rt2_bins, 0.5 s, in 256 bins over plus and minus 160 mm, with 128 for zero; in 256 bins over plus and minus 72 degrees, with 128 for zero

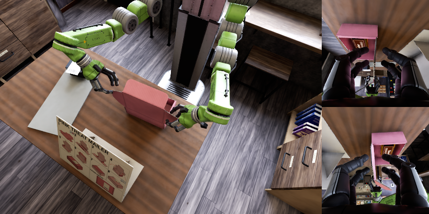R 620 -171 204, -3 57 -82, -100 -4 2, 30, tips 18 -23 146, 18 23 147, -18 23 147, -18 -23 147. L 611 157 177, 2 -57 -82, 100 7 -2, 30, tips 18 23 146, 18 -23 147, -18 -23 147, -18 23 147. Base. Camera 913 230 880, -42 -19 -89, -47 88 3

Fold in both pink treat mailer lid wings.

0 135 146 101 128 122 128 195 128 128 128 128 128 128 128 128 128 128 128 128 129 123 121 128 123 130 194 128 128 128 128 128 128 128 128 128 128 128 128 128 128 128
